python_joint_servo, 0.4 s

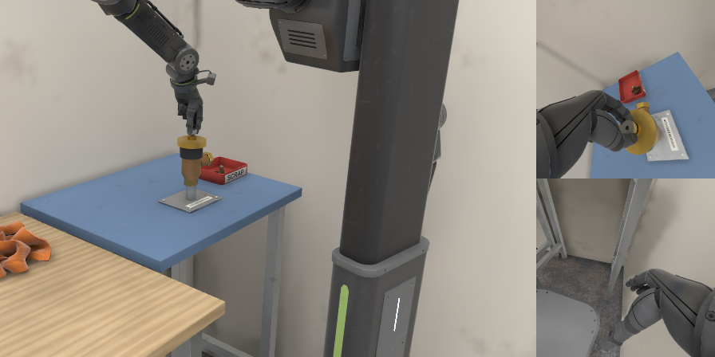R joints -19 10 -3 30 -32 29 59, 107 -243 634, -7 36 -93, 98 -15 -14, 81, tips 13 -10 103, 18 89 104, 3 90 105, -11 90 102, -24 88 86. L joints 92 34 -129 111 54 -32 43, 432 79 1015, -11 15 -98, -58 80 18, 17, tips 12 -24 104, 20 -53 105, 6 -54 105, -8 -36 47, -18 -35 43. Torso joints 931. Base. Camera -701 929 1402, 67 -66 -34, -69 -72 6
right.servo_j([-0.336, 0.177, -0.058, 0.515, -0.558, 0.508, 1.029])
right.gripper.move(0.081)
right.move_thumb(0.013, -0.010, 0.103)
right.move_index(0.018, 0.089, 0.104)
right.move_middle(0.003, 0.090, 0.105)
right.move_ring(-0.011, 0.090, 0.102)
right.move_little(-0.024, 0.088, 0.086)
left.servo_j([1.606, 0.592, -2.254, 1.930, 0.946, -0.558, 0.752])
left.gripper.move(0.017)
left.move_thumb(0.012, -0.024, 0.104)
left.move_index(0.020, -0.053, 0.105)
left.move_middle(0.006, -0.054, 0.105)
left.move_ring(-0.008, -0.036, 0.047)
left.move_little(-0.018, -0.035, 0.043)
torso.move(0.931)
base.move(0.000, 0.000, 0.000)

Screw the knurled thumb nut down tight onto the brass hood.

right.servo_j([-0.340, 0.176, -0.059, 0.523, -0.558, 0.503, 1.031])
left.servo_j([1.546, 0.579, -2.154, 1.732, 1.834, -0.602, -0.793])
left.gripper.move(0.001)
left.move_thumb(0.014, -0.040, 0.100)
left.move_index(0.018, -0.043, 0.102)
left.move_middle(0.006, -0.046, 0.103)
left.move_ring(-0.008, -0.037, 0.047)
base.move(0.000, 0.000, 0.001)
